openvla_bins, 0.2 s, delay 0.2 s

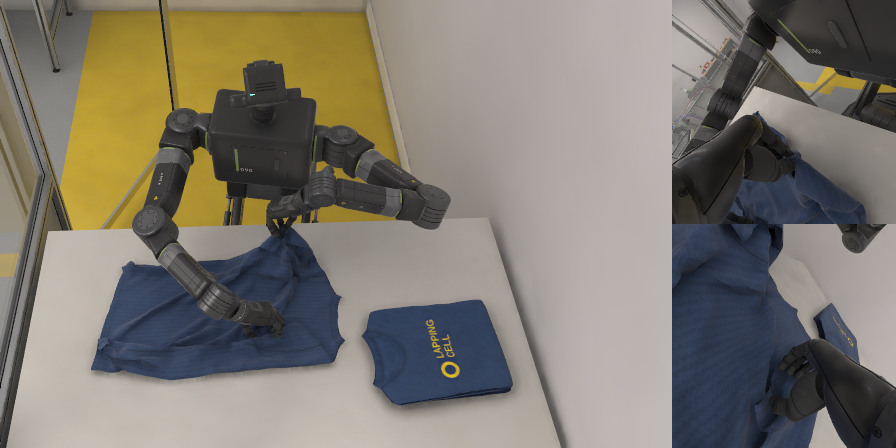R -195 280 1903, 2 72 69, 89 -33 32, 41, tips 15 19 124, 22 75 126, 4 74 125, -13 75 122, -28 77 109. L -147 9 1962, -11 70 70, 94 31 -16, 0, tips 15 -37 126, 21 -50 125, 2 -49 125, -12 -47 122, -28 -49 109. Base. Camera 2465, 8 -65 -76

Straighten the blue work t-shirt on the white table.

128 129 129 128 128 128 108 128 128 128 128 128 128 128 128 128 128 128 128 128 128 128 128 128 128 128 128 128 0 128 128 128 128 128 128 128 128 128 128 128 128 128 128 128 128 128 128
